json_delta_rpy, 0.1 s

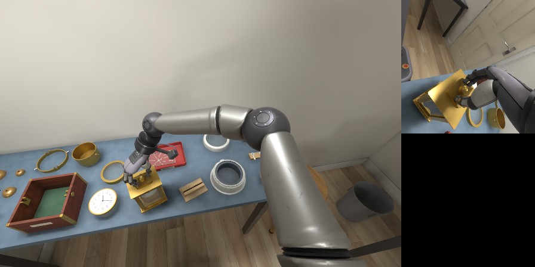R 440 126 167, 0 0 -100, -50 87 0, 31, tips 13 18 104, 20 61 105, 5 61 105, -8 34 56. Base. Camera 129 -15 691, 66 -12 -74, -18 -98 0

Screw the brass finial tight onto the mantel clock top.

{"arm": {"position": {"x": 1.0, "y": 0.1, "z": -0.3}, "grip": 0.29, "thumb": {"thumb_x": 0.1, "thumb_y": 2.0, "thumb_z": 0.0}, "index": {"index_x": 0.0, "index_y": -2.0, "index_z": 0.0}, "middle": {"middle_x": 0.0, "middle_y": -2.1, "middle_z": 0.0}}}
